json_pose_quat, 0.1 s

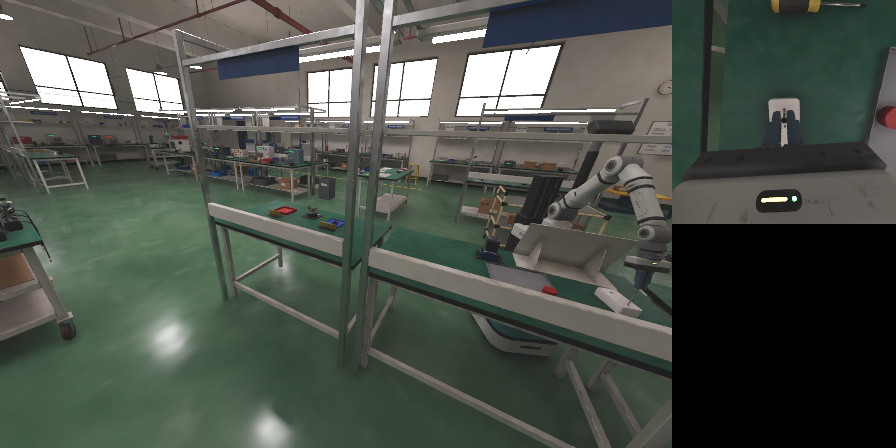R 650 -97 942, 25 -4 -97, -16 -99 0, 8. Base. Camera 1557 -1317 1492, -93 -8 -37, -10 99 3
{"arm": {"position": [0.650, -0.097, 0.942], "rotation": [0.012, 0.988, -0.081, 0.129], "gripper": 0.008}, "base": [0.000, 0.000, 0.000]}

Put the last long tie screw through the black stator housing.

{"arm": {"position": [0.627, -0.115, 0.974], "rotation": [0.013, 0.985, -0.112, 0.127], "gripper": 0.000}}
